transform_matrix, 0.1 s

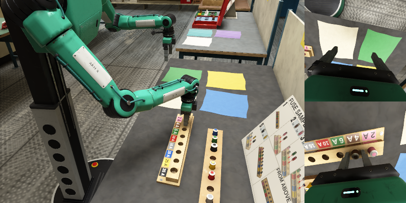R 544 30 849, 0 0 -100, 15 99 0, 37. L 428 459 1022, 1 0 -100, 16 99 0, 110. Base. Camera 501 -901 1555, -11 84 -54, 99 12 -3
right matrix: -0.988 0.153 -0.002 0.544 0.152 0.988 0.003 0.030 0.003 0.003 -1.000 0.849; gripper: 0.037
left matrix: -0.987 0.159 0.005 0.428 0.159 0.987 -0.001 0.459 -0.005 0.000 -1.000 1.022; gripper: 0.110
base: 0.000 0.000 0.000

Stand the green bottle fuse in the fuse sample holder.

right matrix: -0.988 0.152 -0.001 0.544 0.152 0.988 0.004 0.031 0.002 0.004 -1.000 0.856
left matrix: -0.987 0.159 0.005 0.428 0.159 0.987 -0.001 0.458 -0.005 0.000 -1.000 1.022
